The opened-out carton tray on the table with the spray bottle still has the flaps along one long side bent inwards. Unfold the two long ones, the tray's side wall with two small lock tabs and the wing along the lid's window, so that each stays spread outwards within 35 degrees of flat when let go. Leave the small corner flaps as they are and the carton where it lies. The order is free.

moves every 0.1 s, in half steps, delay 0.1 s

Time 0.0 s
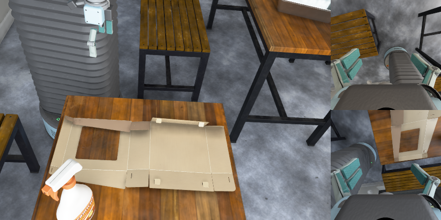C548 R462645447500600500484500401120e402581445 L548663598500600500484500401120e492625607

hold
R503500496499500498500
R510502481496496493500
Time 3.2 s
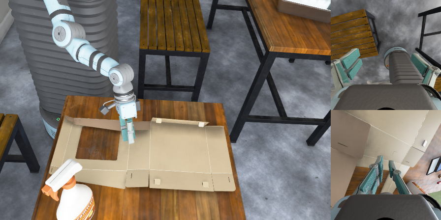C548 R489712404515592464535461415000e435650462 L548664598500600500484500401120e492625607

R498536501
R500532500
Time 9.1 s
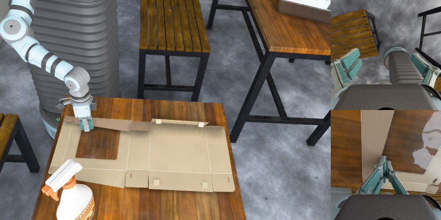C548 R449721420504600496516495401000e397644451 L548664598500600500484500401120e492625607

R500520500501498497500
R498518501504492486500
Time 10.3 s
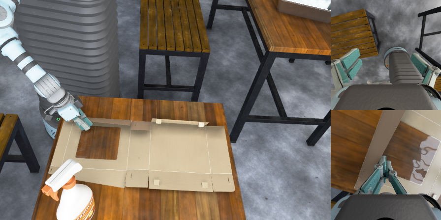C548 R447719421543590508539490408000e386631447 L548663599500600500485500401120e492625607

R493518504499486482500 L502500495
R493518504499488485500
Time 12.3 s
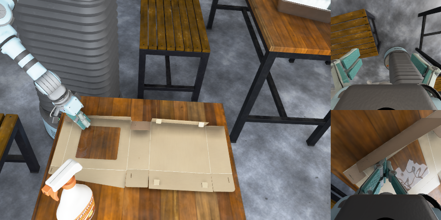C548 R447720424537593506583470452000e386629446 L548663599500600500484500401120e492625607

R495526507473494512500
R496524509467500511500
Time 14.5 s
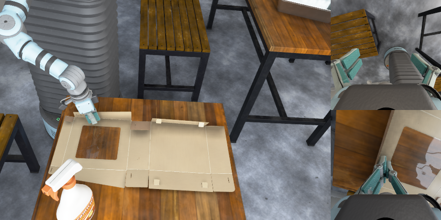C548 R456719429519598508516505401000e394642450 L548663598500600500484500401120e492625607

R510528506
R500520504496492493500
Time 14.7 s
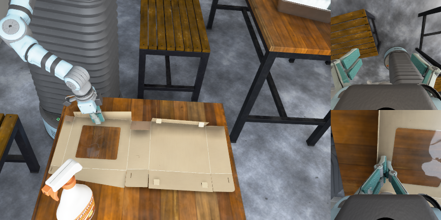C548 R457720429519598508507507400000e396645451 L548663598500600500484500401120e492625607

R497518506490476485500
R495518507488470482500
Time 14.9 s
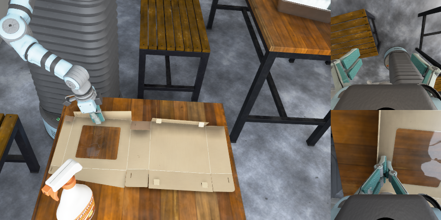C548 R457720430523597506514502401000e394643451 L547663599500600500484500401120e492625607

R495518507488468482500
R495518507488470482500
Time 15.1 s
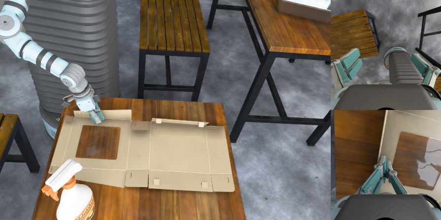C548 R457720431529596503525496403000e390640449 L547663599500600500485500401120e492625607

R495518507489470483500
R497520506485470490500
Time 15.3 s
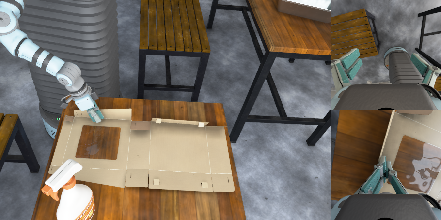C548 R457720431535594501534489407000e388637448 L547663599500600500484500401120e492625607

R497520506483470498500
R498520508481470503500
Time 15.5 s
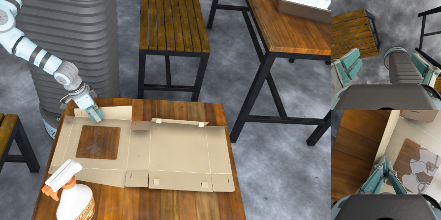C548 R456720432536593498543482411000e387636448 L547663599500600500485500401120e492625607

R498522508484470504500
R497520506484470504500
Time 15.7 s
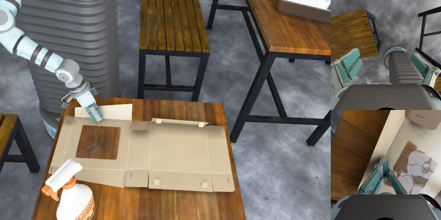C548 R456720433534594495552477418000e386636448 L548663599500600500485500401120e492625607

R497520506483470502500
R497522506484470504500
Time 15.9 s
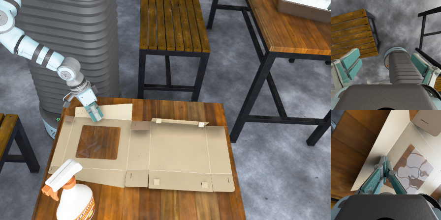C548 R456720433534594491560471425000e386637449 L548663599500600500484500401120e492625607

R497522506484470504500
R495522507485470506500
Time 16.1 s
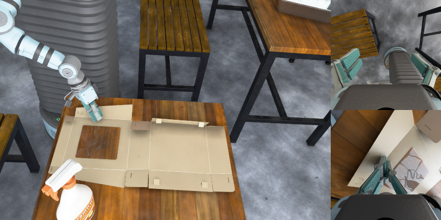C548 R456720434533594488568467434000e385638450 L548663599500600500484500401120e492625607

R495522507485470506500
R495522507485470506500
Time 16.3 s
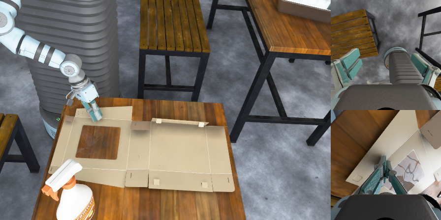C548 R456721435532593483576464446000e385639450 L548663599500600500484500401120e492625607

R497522506488472507500
R496520505494482506500
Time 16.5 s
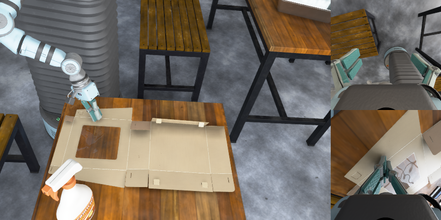C548 R456721435532593481580463453000e384641451 L548663599500600500484500401120e492625607

hold
hold
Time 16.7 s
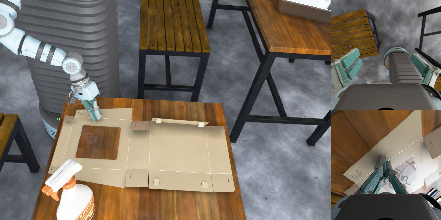C548 R456721435532593481582462456000e384641451 L548663599500600500484500401120e492625607

R503494501
R512468498504502500500
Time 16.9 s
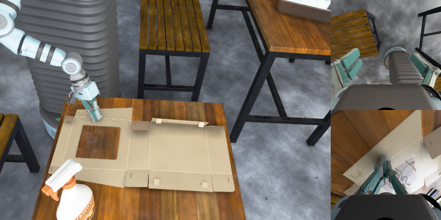C548 R456720436532593482582463456000e384640451 L548663598500600500484500401120e492625607

R542444489509508495500
R565432481515516490500
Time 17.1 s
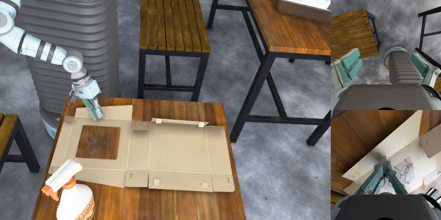C548 R459715434533593483580463453000e387635448 L548663598500600500484500401120e492625607

R582436474519522485500
R586448470520524482500
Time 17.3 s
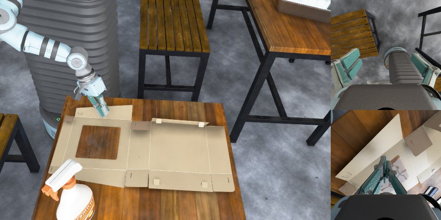C548 R468708432536592487574463444000e391634447 L548663598500600500484500401120e492625607

R589460468519524481500
R591466467519526481500
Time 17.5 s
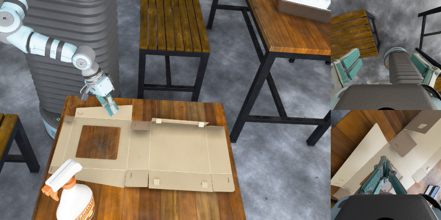C548 R477704428541591490567463435000e396640448 L548663598500600500484500401120e492625607

R593472466519526481500
R596478467521528480500
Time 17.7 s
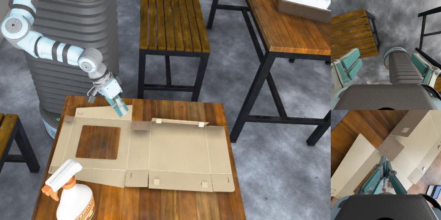C548 R486700425545589494558465427000e404645451 L548663598500600500484500401120e492625607

R597484469518528479500
R595488469516528480500
